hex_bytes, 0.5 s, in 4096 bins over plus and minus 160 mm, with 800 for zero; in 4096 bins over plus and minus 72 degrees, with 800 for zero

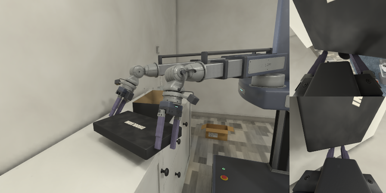R -165 269 717, -51 82 -27, -50 -54 -67, 20. L 52 284 459, -22 90 -38, 67 42 61, 70. Camera 357, -1 25 97, 100 6 0

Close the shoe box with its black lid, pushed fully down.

77795B5FC800800800BF37BB6ED5C5800800800209
